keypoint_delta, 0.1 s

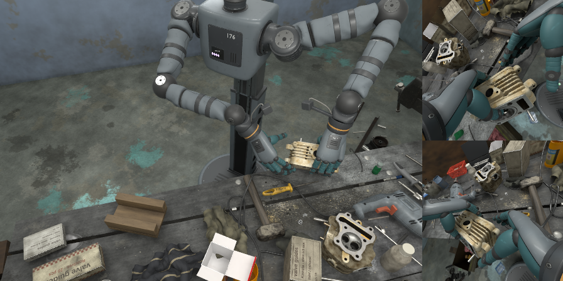R 216 733 573, 78 55 30, 9 38 -92, 96, tips 15 -12 123, 21 106 124, 4 106 125, -13 107 122, -28 104 102. L 308 749 561, 1 94 35, 27 -34 90, 64, tips 16 -9 124, 21 -96 127, 4 -80 125, -12 -89 122, -28 -97 106. Camera 823, -3 76 65, 100 4 0

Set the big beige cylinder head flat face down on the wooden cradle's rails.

R514510505500501500500501500 L500501499496506486505496513t502465495i501514502m498505499r500500500l500500499
